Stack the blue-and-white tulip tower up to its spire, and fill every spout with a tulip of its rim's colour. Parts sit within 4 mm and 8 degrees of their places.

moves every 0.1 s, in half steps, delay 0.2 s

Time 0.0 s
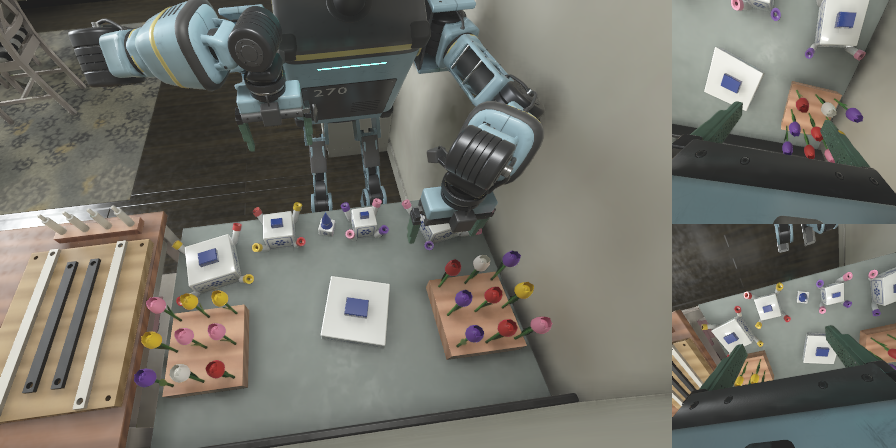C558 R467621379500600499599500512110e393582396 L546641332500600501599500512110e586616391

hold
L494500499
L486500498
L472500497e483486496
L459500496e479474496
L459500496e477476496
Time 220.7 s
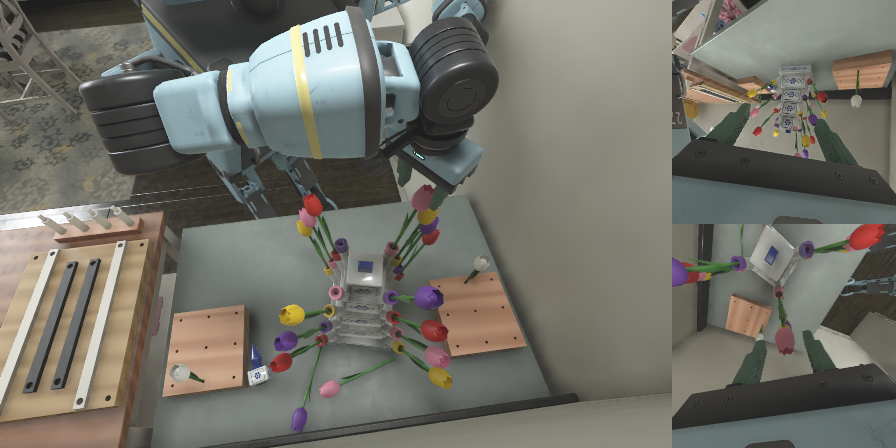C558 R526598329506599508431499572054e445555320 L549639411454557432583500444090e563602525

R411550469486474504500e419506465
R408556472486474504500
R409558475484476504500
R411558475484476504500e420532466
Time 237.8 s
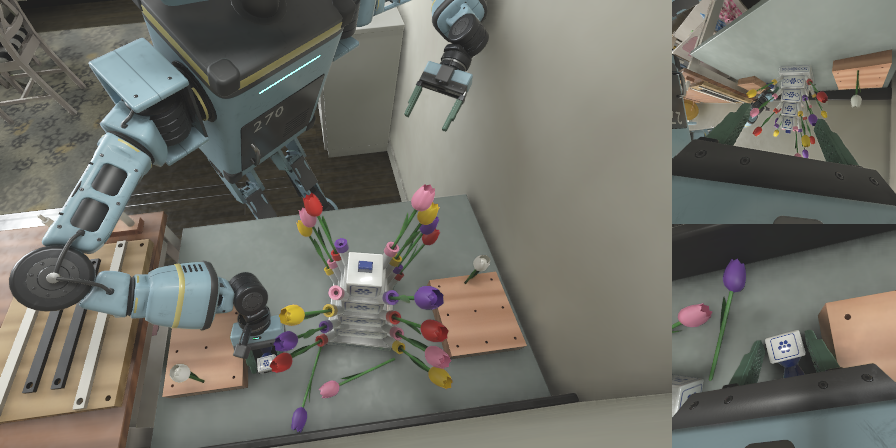C558 R454707281510583445402500482057e387615302 L549639411454557432583500444090e563602525

R499508502498498499460
R498504501500498500460
R498500499500500500460
R498500499500500500490
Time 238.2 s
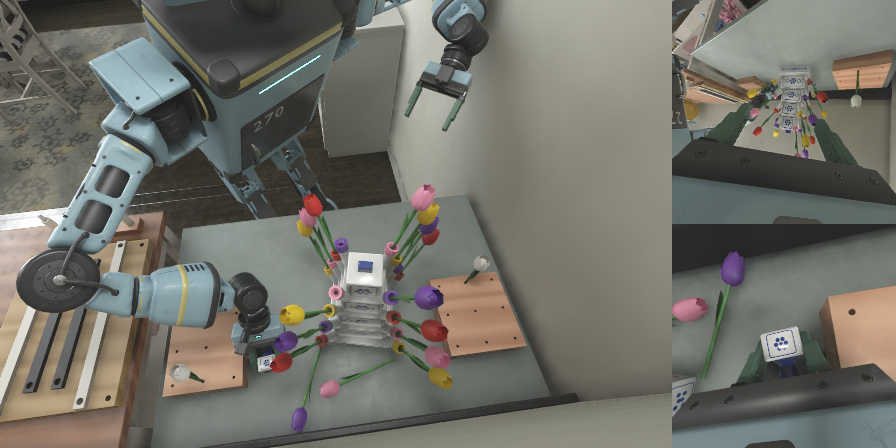C558 R454709282512582444402500480043e388616302 L549639411454557432583500444090e563602525

R500500500500500500490
R500500500500500500490
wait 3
R500492500
R500480500
R495460503504500501500
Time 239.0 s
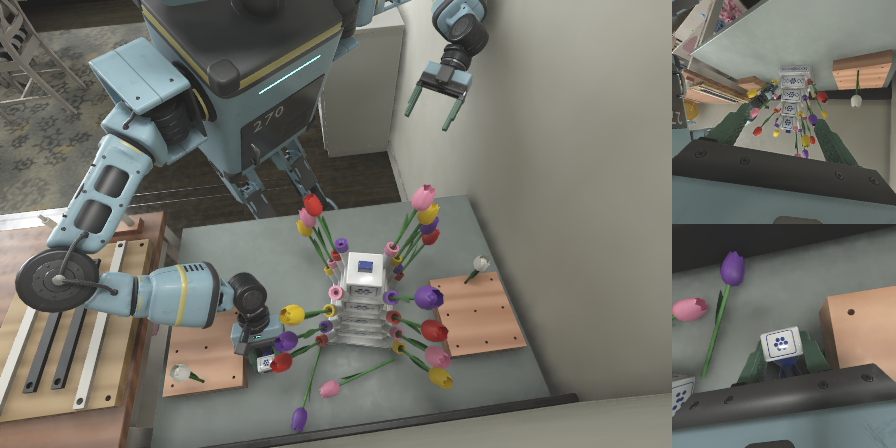C558 R453708282511582444402500480043e387616302 L549639411454557432583500444090e563602525

R487444509510502501500
R475432513518504501500
R465430519527504502500
R464428523533506502500
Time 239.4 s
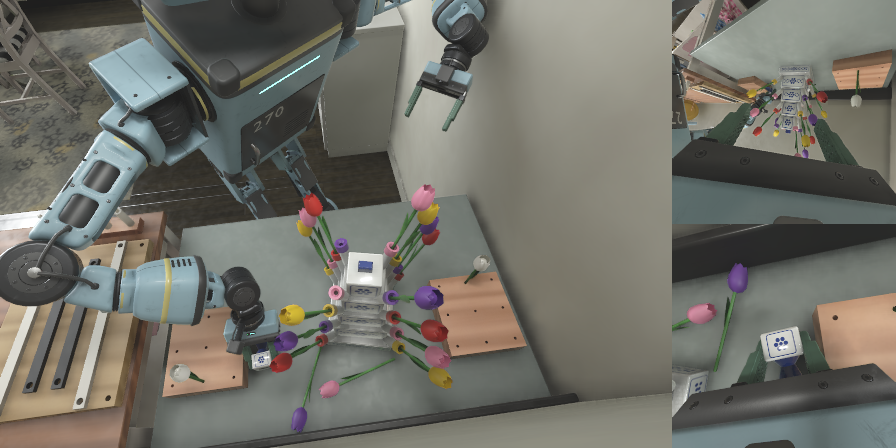C558 R450698283510586450402501482043e379611304 L549639411454557432583500444090e563602525

R468426524537506503500
R476422524539506503500
R483416522539506501500
R492414520539506501500
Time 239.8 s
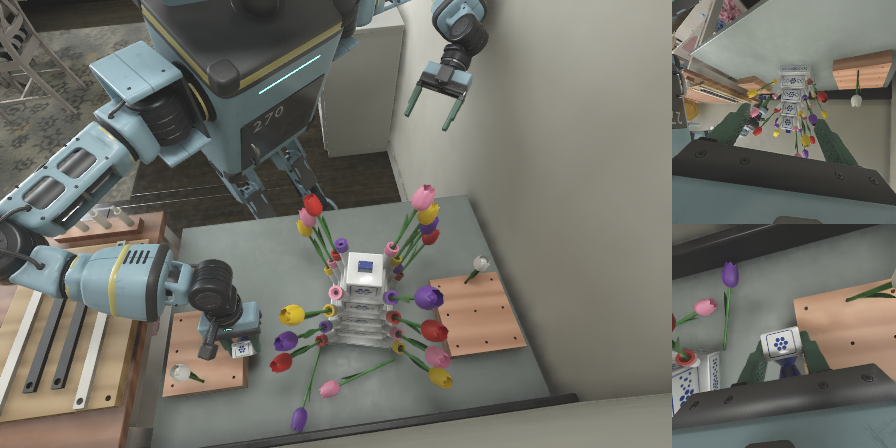C558 R443682288507596473401504486043e366605310 L549639411454557432583500444090e563602525

R496412520539506503500
R501412519539506503500
R505412518539506503500
R511414520539506503500e522480484
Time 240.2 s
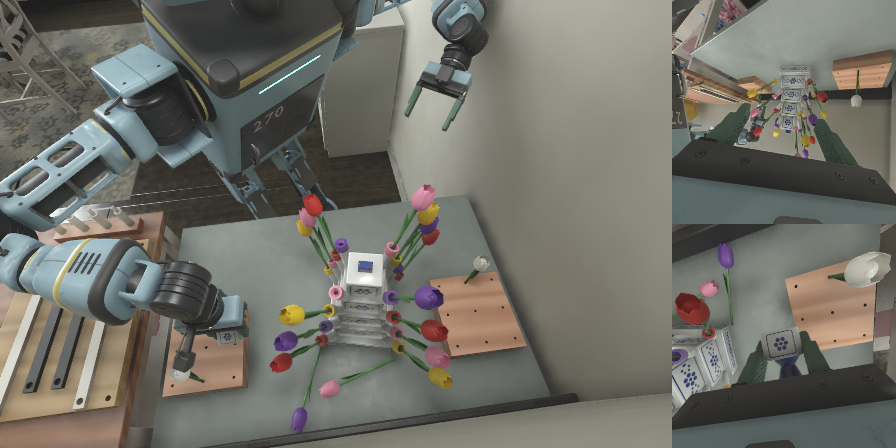C558 R442663293506600501401506492043e364602311 L549639411454557432583500444090e563602525

R516414524539506503500e527476481
R522416525539506503500
R527420527539506503500
R535422529539506501500
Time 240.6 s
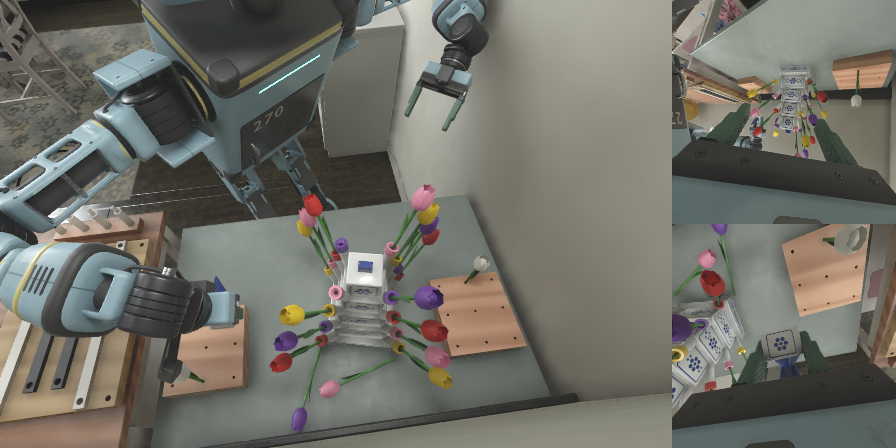C558 R445645298505596529400506497043e370597308 L549639411454557432583500444090e563602525

R541426531539506501500
R548428533539506503500
R555430533539506503500
R561434535537506503500e556478481
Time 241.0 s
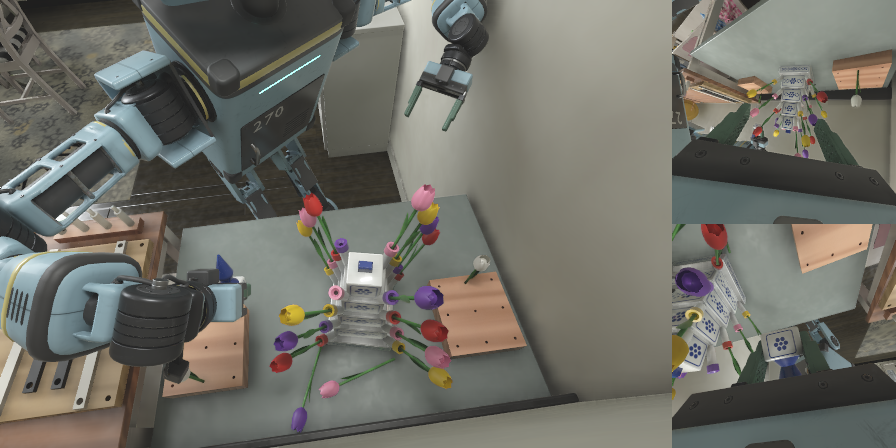C558 R453629305505584554400504503043e380594304 L549639411454557432583500444090e563602525

R567436535537506501500
R574442533533506502500
R581452530529506500500
R584470525521504500500
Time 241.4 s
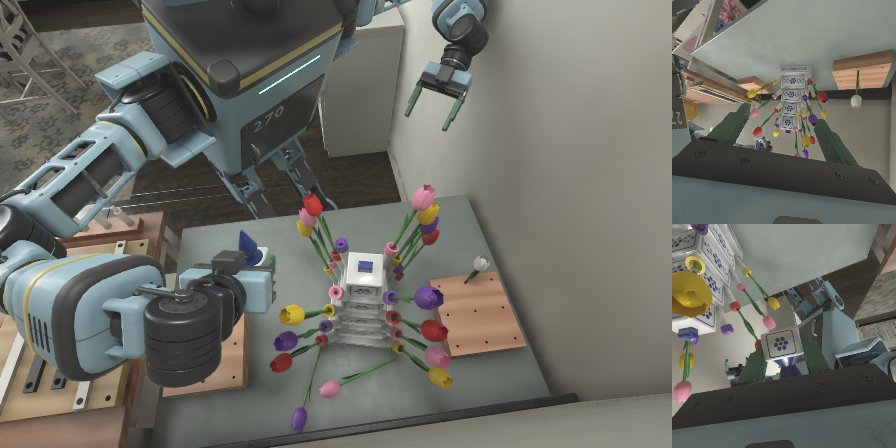C558 R467615312506567574400501507043e393590300 L549639411454557432583500444090e563602525

R586488520515502500500
R581504514
R575520508
R564530502e556502502
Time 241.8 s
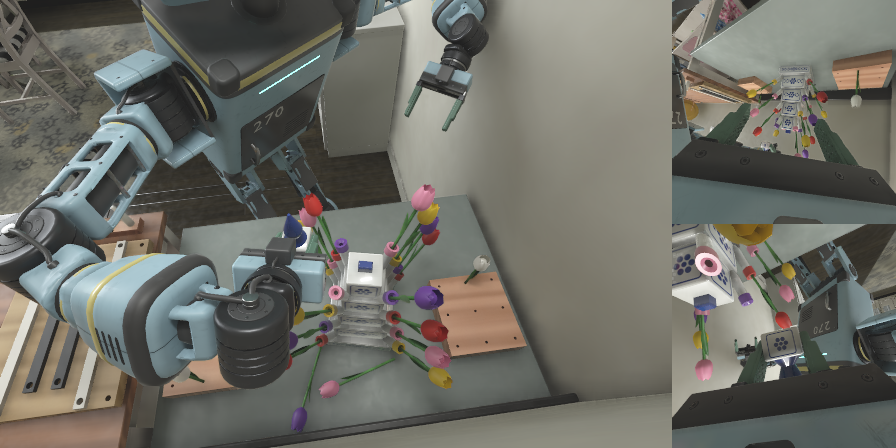C558 R485611317507557582400500509043e409589298 L549639411454557432583500444090e563602525

R554534500
R546534499
R540536498
R535530496
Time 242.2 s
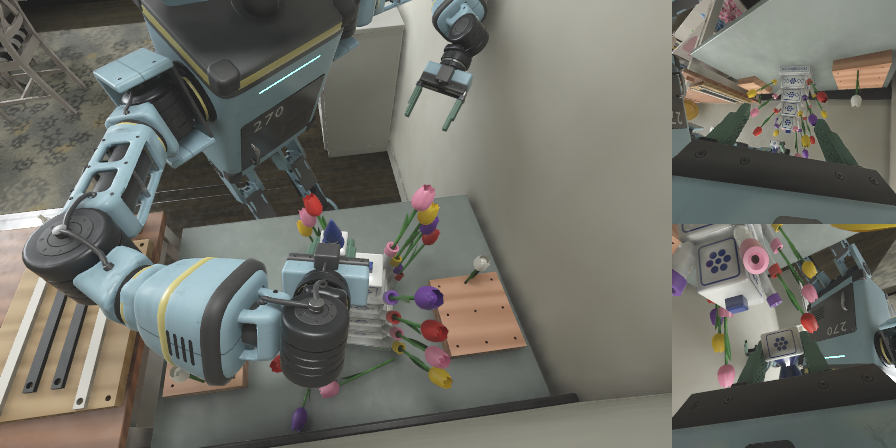C558 R498618317507557582400500509043e421591298 L549639411454557432583500444090e563602525

R530522497
R521514498
R513508500
R506502500
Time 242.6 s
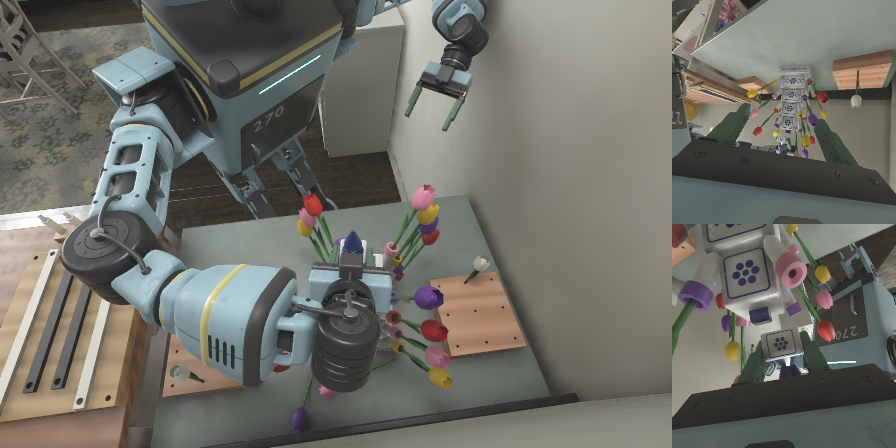C558 R504623316507557582400500509043e428593299 L549639411454557432583500444090e563602525

hold
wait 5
R502500501
R504500499502502501500
R509502498
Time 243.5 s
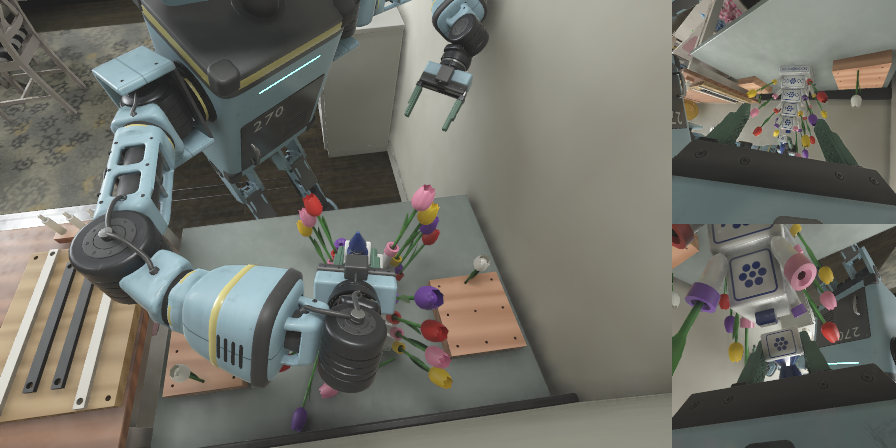C558 R505624316508557581400500509043e429593299 L549639411454557432583500444090e563602525

R509504498
R511506499500502500500
R511506499
R509506498499502502500
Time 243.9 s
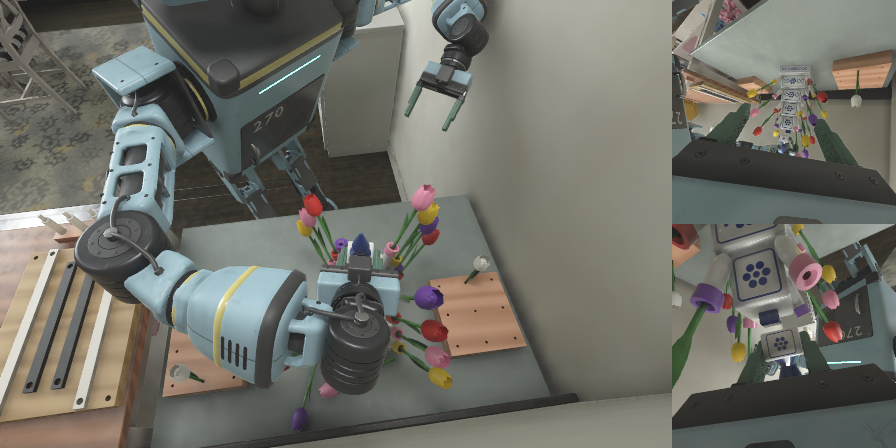C558 R507624316508557582401500510043e431594300 L549639411454557432583500444090e563602525

R506508500
R506510500502502501500
R504510499
R502510499
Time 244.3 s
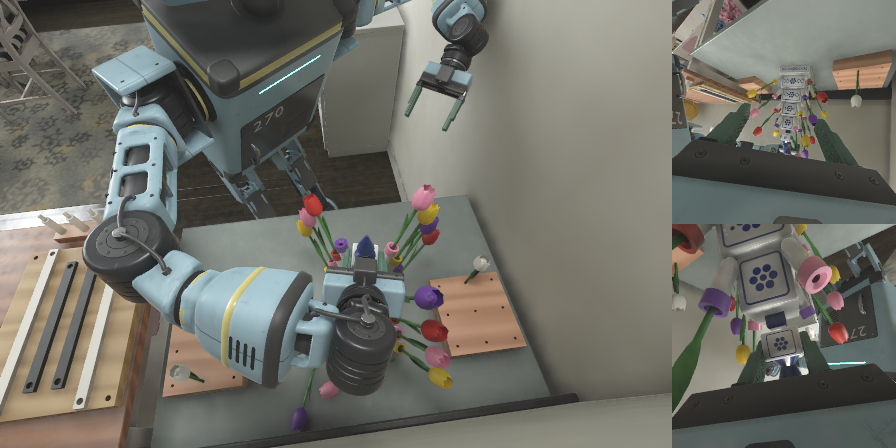C558 R508626316509557582401499511043e432595300 L549639411454557432583500444090e563602525

R500510500
R499512502
R498512499
R498512499
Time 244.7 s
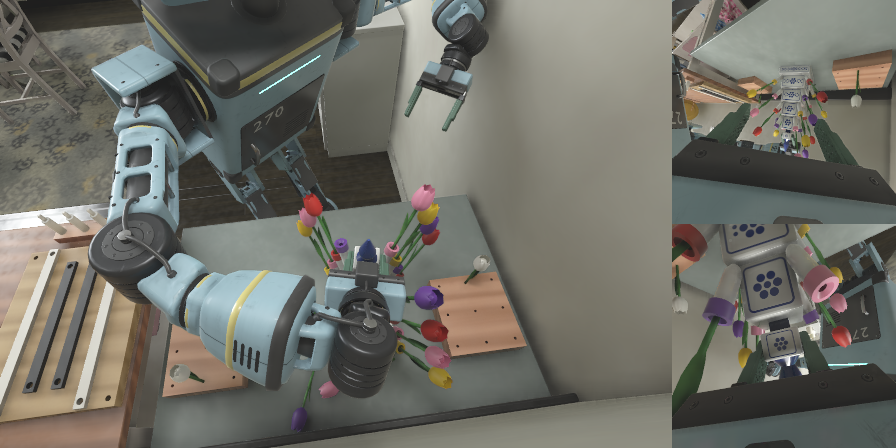C558 R509628316509556582401499512043e433596300 L549639411454557432583500444090e563602525

R500510500
R500510500
R500508500
R500506500
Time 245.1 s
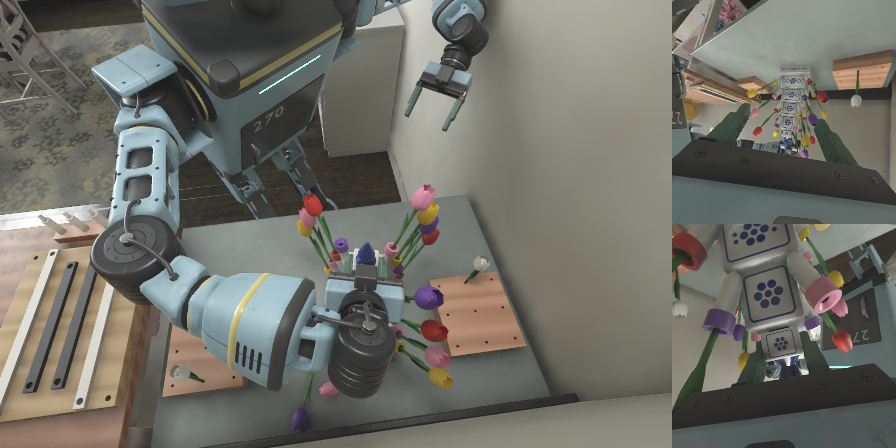C558 R509631316509556582401499512043e433597300 L549639411454557432583500444090e563602525

hold
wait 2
R499504502500500500513
hold
hold
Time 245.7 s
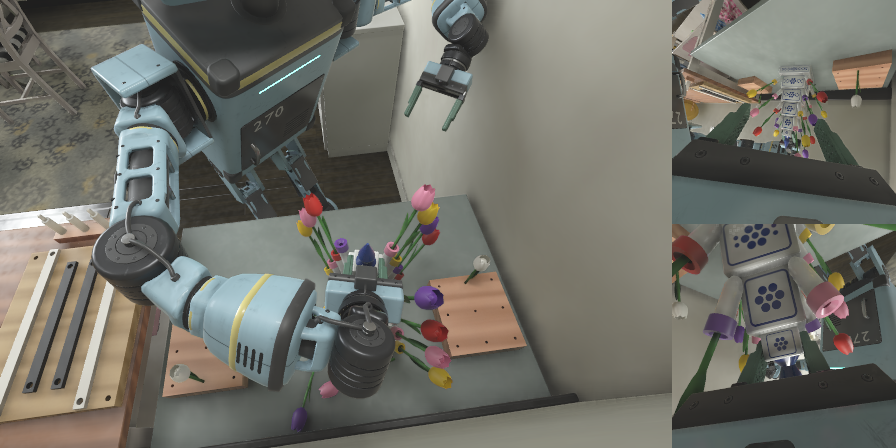C558 R509632316509556582401499512043e432598300 L549639411454557432583500444090e563602525

hold
R500498500
R501494498498500499500
R500488494496502499500
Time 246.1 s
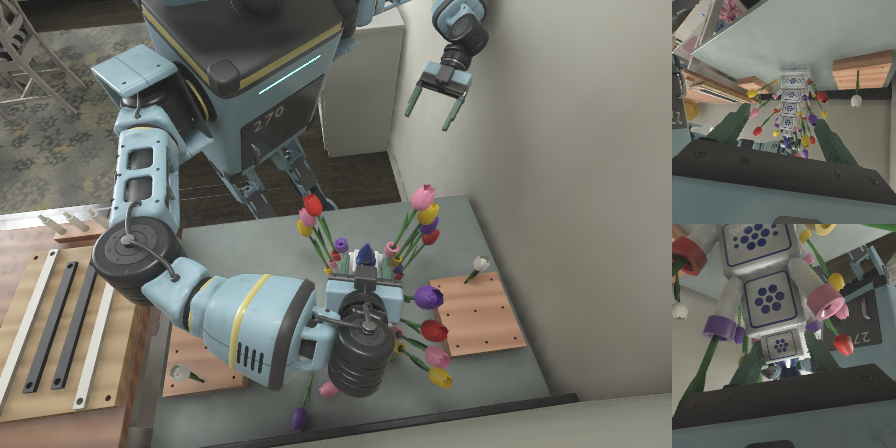C558 R509632316509556582401499512056e432598300 L549639411454557432583500444090e563602525

R502480488493504496500
R500474485492504493500
R499470483492504493500
R499470483491506495500
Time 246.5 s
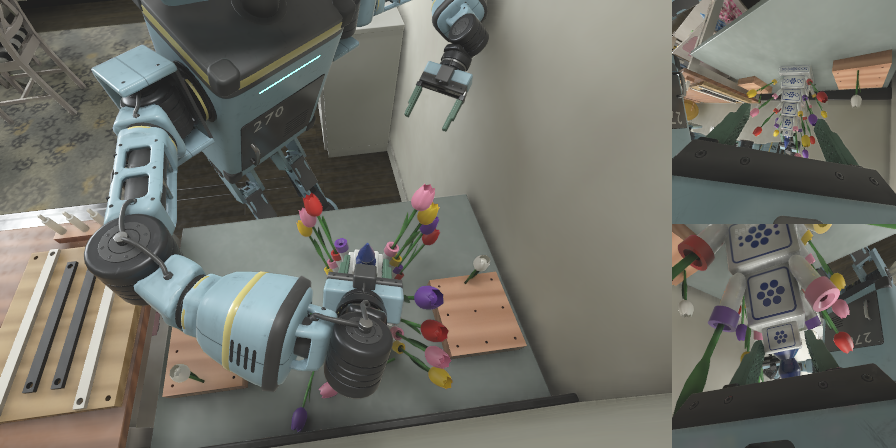C558 R509628314513560579401502514056e431595300 L549639411454557432583500444090e563602525

R499466483489506495500
R497466482487504494500
R495464482488504492500
R491462481486504492500
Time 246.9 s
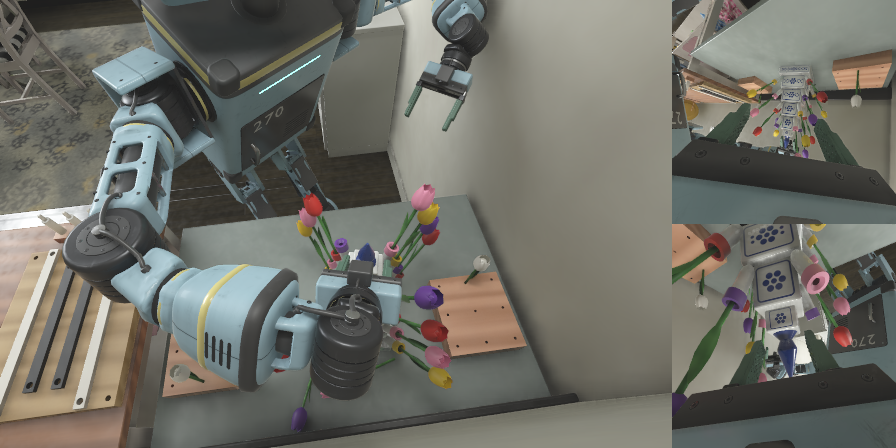C558 R508621310518565574402508517056e427591299 L549639411454557432583500444090e563602525

R485450479482502490500e472462502
R478442477478500489500
R465440479474498488500
R452446479472492488500
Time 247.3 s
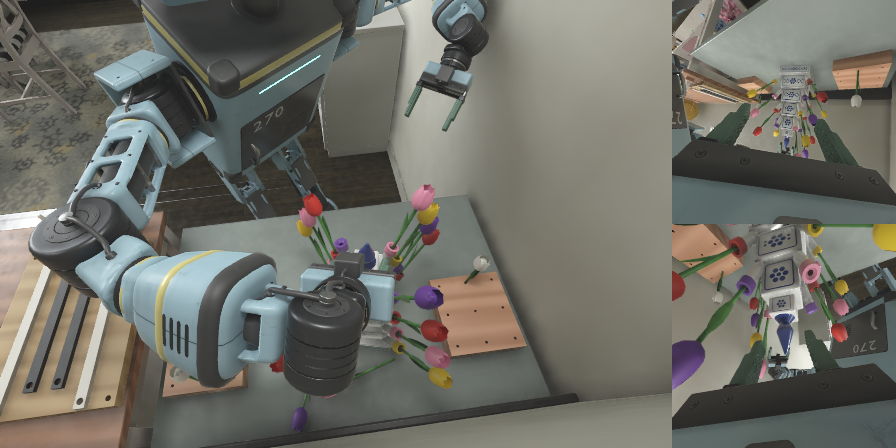C558 R505611306525573564403517518056e422583300 L549639411454557432583500444090e562602525

R439462482476484491500
R430480481482476499500
R430494477486470506500
R431500471487466509500
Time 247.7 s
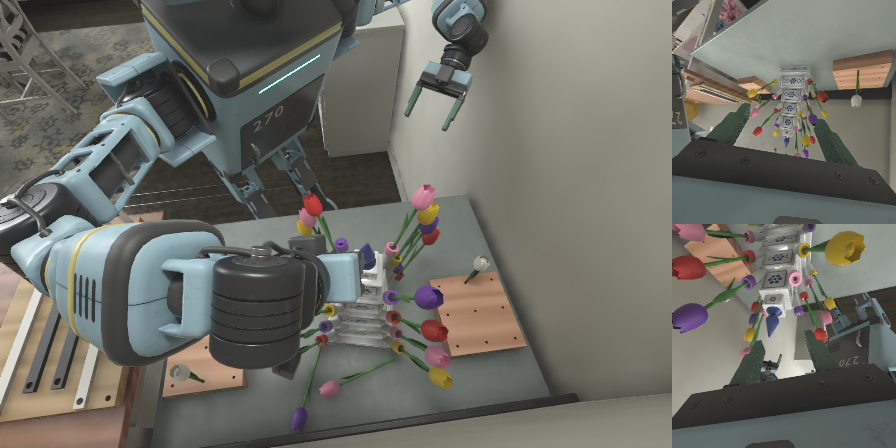C558 R493603302523581553403525504056e411579300 L549639411454557432583500444090e563602525

R434506468486466511500
R438510469485468508500
R442520470480470502500
R445530473476472495500e458504500
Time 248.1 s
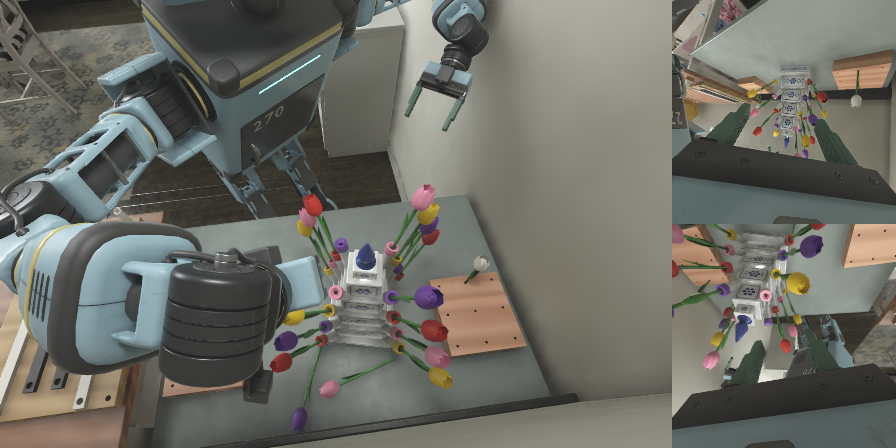C558 R479604295506588547404518478056e409579300 L549639411454557432583500444090e563602525

R451538477476474491500e443508504
R455544482475478486500e434522503
R462546487476480482500e429528506
R464548487477480479500
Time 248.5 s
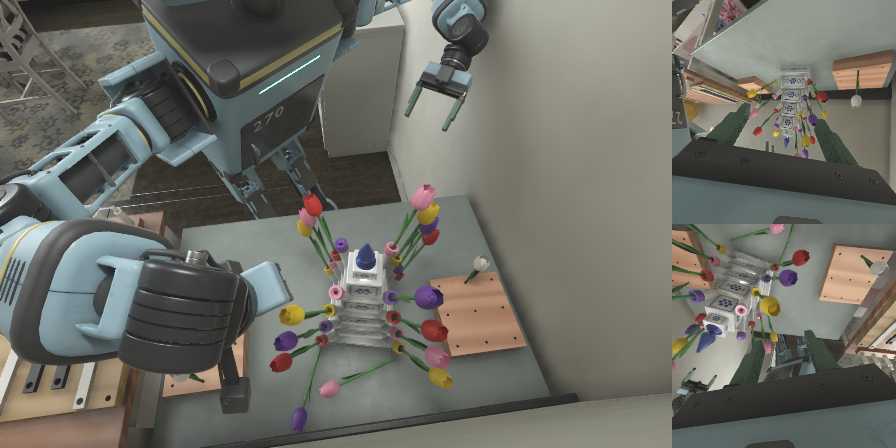C558 R468611290504595532412518457056e397581301 L549639411454557432583500444090e562602525

R466546488477480479500
R466546490477480479500
R466544490477480479500
R464546487479476479500
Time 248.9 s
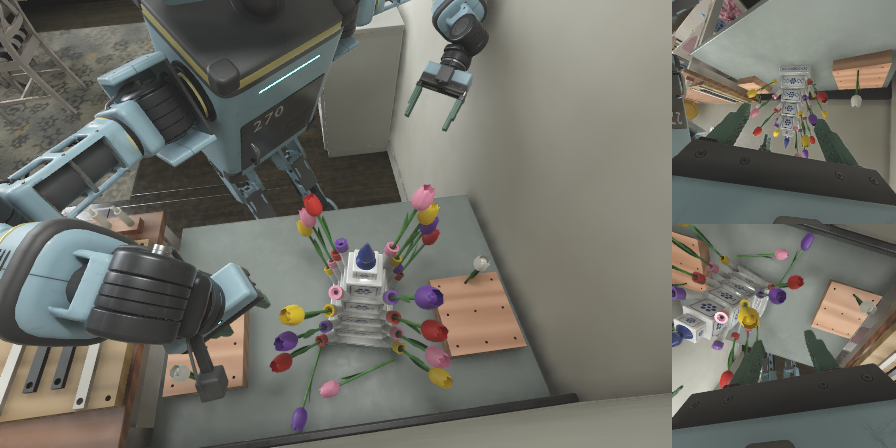C558 R461621287515597516422522441056e382588303 L549639411454557432583500444090e563602525

R465546485480474482500
R467544484482472484500
R469542484482474484500
R473542486482474482500
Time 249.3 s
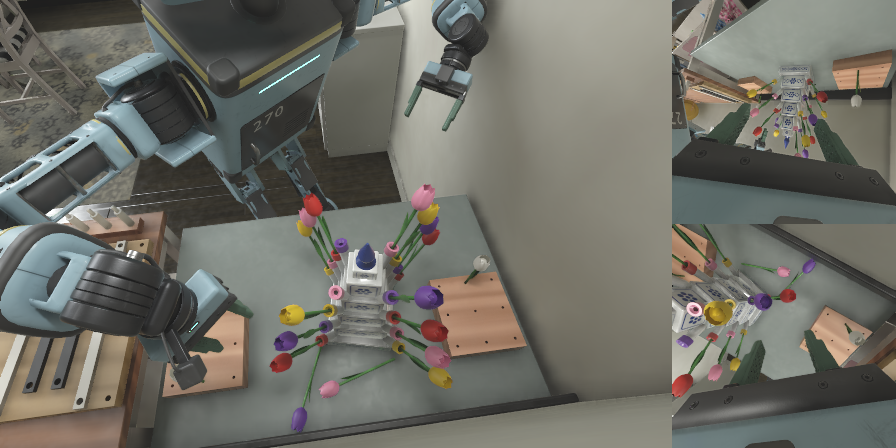C558 R453631284527596505438522424056e368595309 L549639411454557432583500444090e563602525

R477542487481474480500
R481540488484476478500
R486540490484476476500
R490540491484476476500
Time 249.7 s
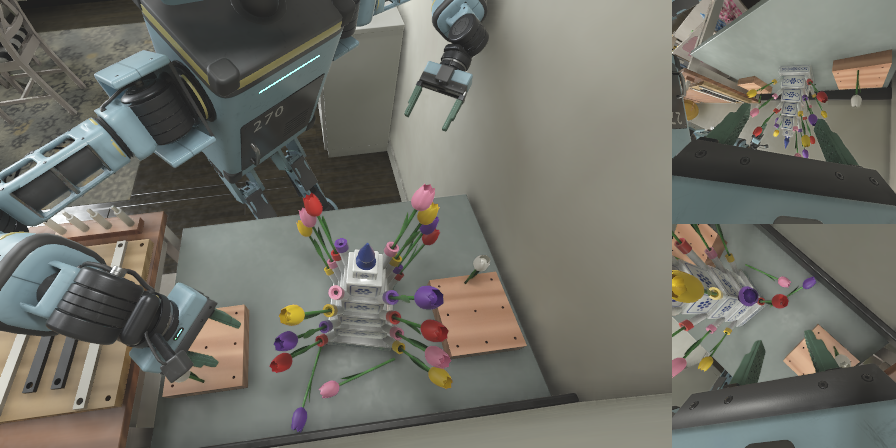C558 R448640281540592499457518412056e358601316 L549639411454557432583500444090e563602525

R495540490485474479500
R495540488485472479500
R498538487487470480500
R498538485489472482500
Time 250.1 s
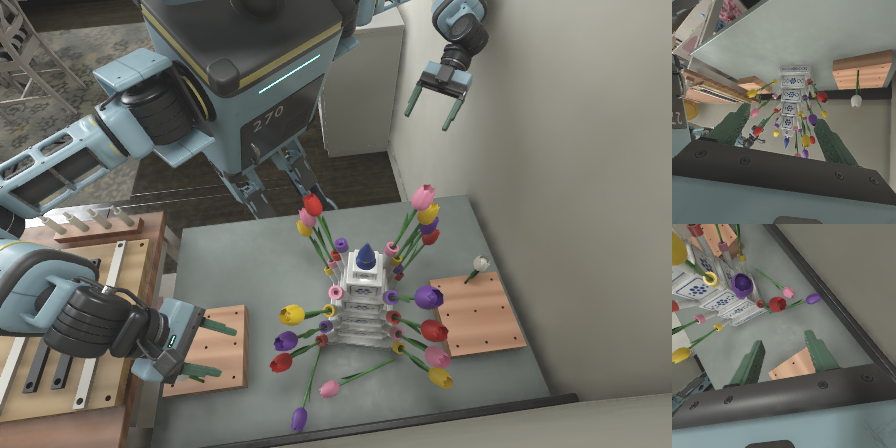C558 R447649279555584499478513403056e352603322 L549639411454557432583500444090e562602525

R502530486491478487500e504508499
R501520490494486492500
R502510494495492494500
hold
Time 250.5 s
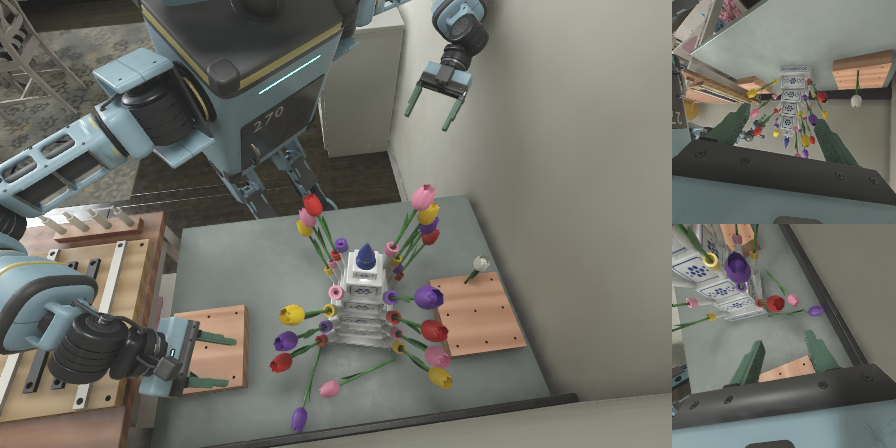C558 R447655276563578503495508400056e352605322 L549639411454557432583500444090e563603525

hold
hold
R509516497500496500496
R519534493498490499500
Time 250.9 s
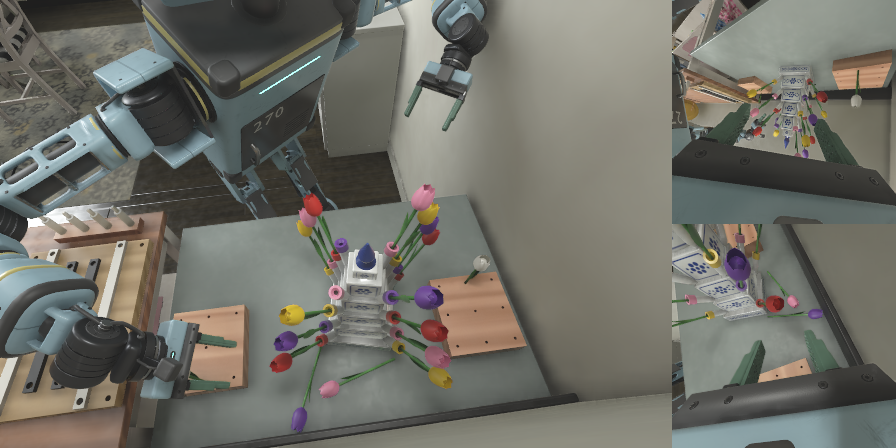C558 R447656276564577503496507400056e352605322 L549639411454557432583500444090e563603525

R531560486497482497500
R541576481495478496500
R550584479495478494500
R554580481495478494500e581502447
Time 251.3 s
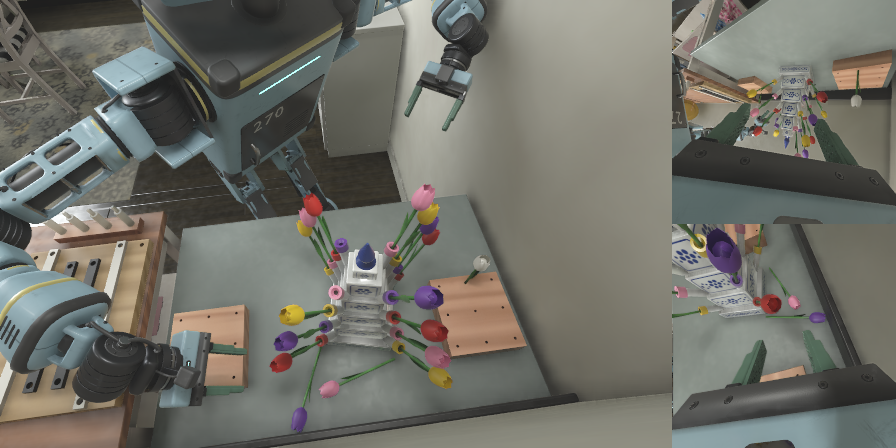C558 R453667273564576509508505400052e360604314 L549639411454557432583500444090e563603525

R557574484495480490500e586510451
R561564485496482486500e580522461
R549550490497488489500
R535530494497492491500
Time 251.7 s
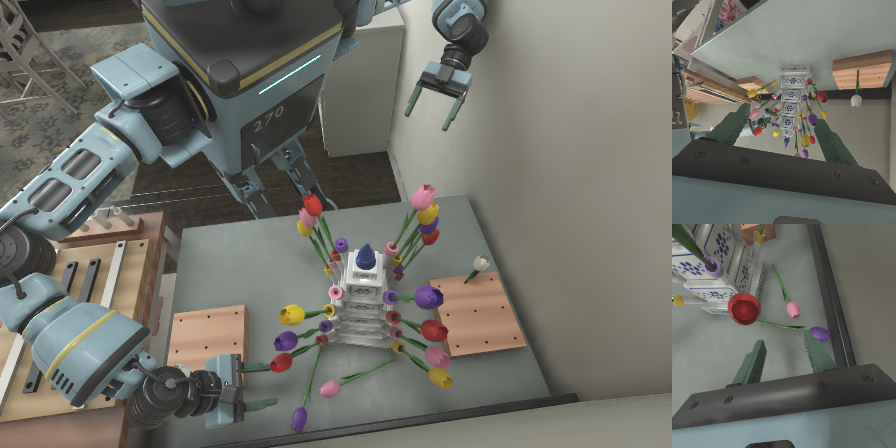C558 R466683269568572517524501403052e378606304 L549639411454557432583500444090e563602525

R518514497
R506504500
hold
hold
